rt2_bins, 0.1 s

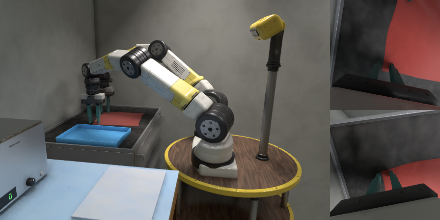R 706 -331 15, 0 0 -100, -99 -11 0, 30. L 687 -132 15, -1 0 -100, -100 -10 1, 30. Camera 134 1122 435, 14 -96 -26, -99 -15 2

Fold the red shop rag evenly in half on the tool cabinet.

0 130 129 125 128 129 131 186 129 130 125 128 129 129 185
